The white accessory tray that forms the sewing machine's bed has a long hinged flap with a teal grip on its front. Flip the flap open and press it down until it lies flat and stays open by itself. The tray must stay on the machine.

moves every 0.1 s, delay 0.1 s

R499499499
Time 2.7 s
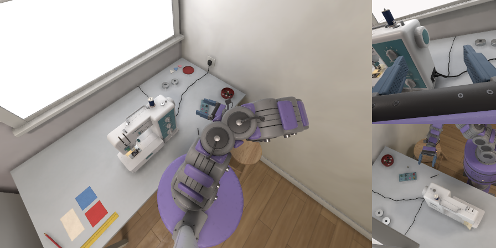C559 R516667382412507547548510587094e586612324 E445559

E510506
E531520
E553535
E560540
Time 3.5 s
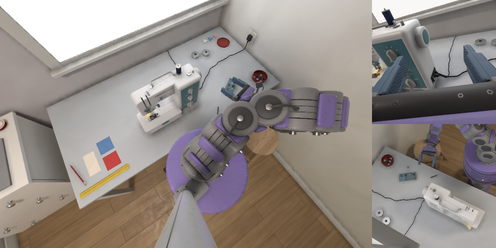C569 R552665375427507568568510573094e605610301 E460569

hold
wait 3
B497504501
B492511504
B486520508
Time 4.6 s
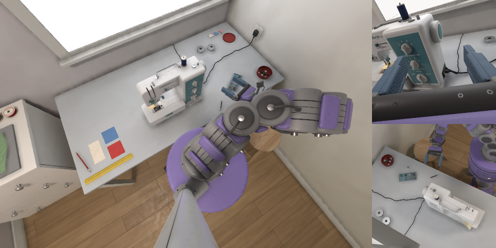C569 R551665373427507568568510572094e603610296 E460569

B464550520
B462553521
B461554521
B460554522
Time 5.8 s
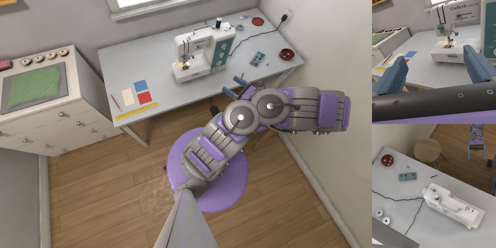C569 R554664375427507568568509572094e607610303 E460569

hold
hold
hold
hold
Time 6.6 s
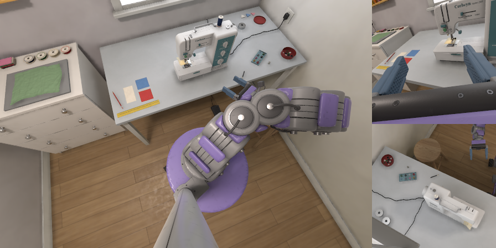C569 R553665374427507568568510572094e606610301 E460569

R493504541500507498500
R492507550499509497500e483504535
R489511553497510496500e480503540
R487514551496510495500e477503540
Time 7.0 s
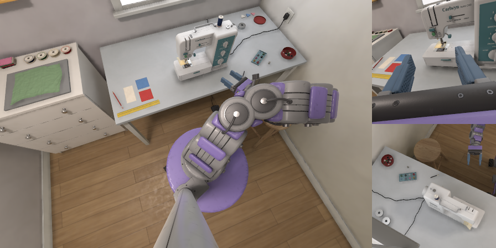C569 R551666391434509574575508566064e600611312 E460569

R484518548495510495500e474504539
R481523546493511494500e471504542
R478528542491510493500e467504541
R475532536490509492500e464504540
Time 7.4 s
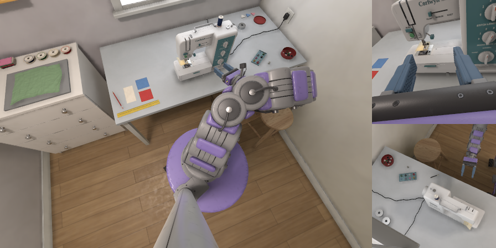C569 R544675412446519582584507554063e589613330 E460569

R472535529488509491500e461503539
R469539521487508490500e458503536
R466540512486507490500e456504532
R465541504484505490500e455502530
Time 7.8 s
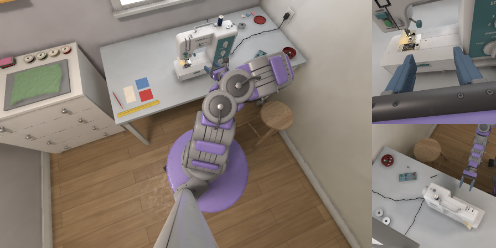C569 R531693426461542582591504542063e568615350 E460569

R468536497486504491500e458503527
R473529494488503493500e464502521
R480520492491502495500e473501516
R487512493494501496500e482499510
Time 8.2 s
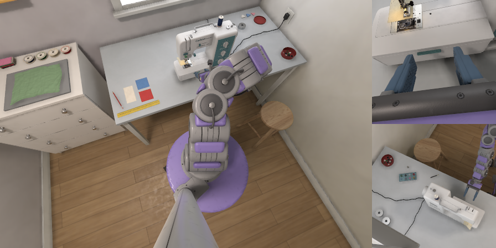C569 R518708426470561574593501537063e554616359 E460569

R494505495497500498500
hold
hold
hold
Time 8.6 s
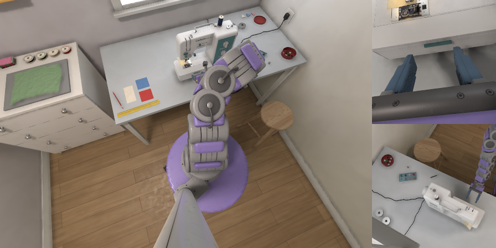C569 R516710424472565571593500537063e552616360 E460569

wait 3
R500497498
R500496498
R500497499
hold
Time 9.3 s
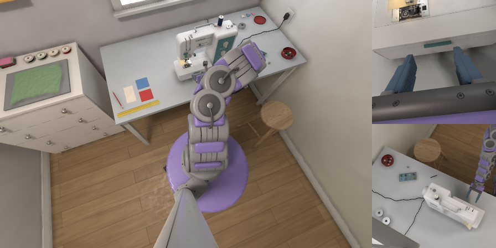C569 R516710424472565571593500537063e552615360 E460569

hold
R501502503499501500500
R501506508
R500507511
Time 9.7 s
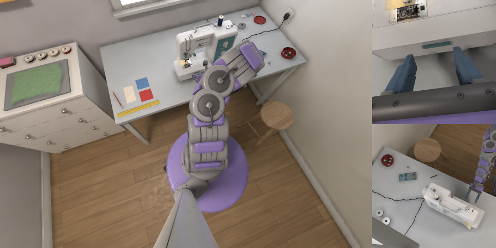C569 R516711426473565571593500536063e551615361 E460569

R501505510500501499500
R500502507
R499501503500501500500
hold
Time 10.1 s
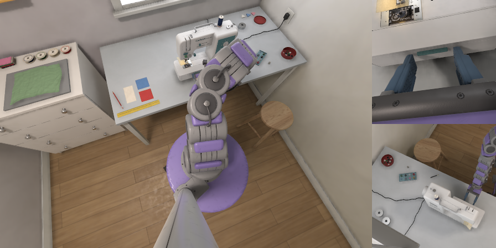C569 R517714430474566571594500535063e547617365 E460569

hold
R499499498500500500460
R499499498500500500460
R500498499500500500460
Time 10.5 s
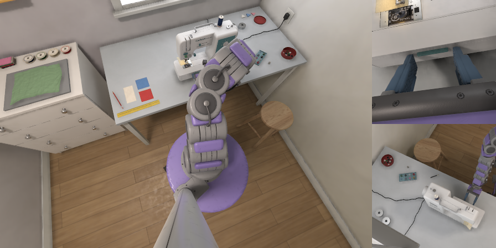C569 R516714430474566571594500535057e546617365 E460569

R500498499500500500460
R500498499500500500490
R500498499500500500490
R500498499500500500490
R501498497
R502499495501500500500
R503500492
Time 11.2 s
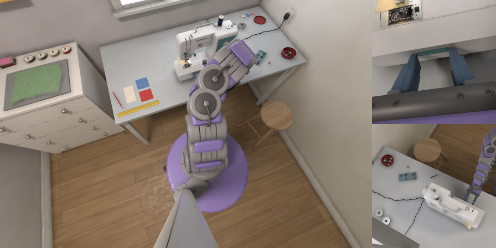C569 R516714430474566570594500535050e546617365 E460569

R504502488501500500500
R505504486501500500500
R505506486502500500500
R505508487503500501500
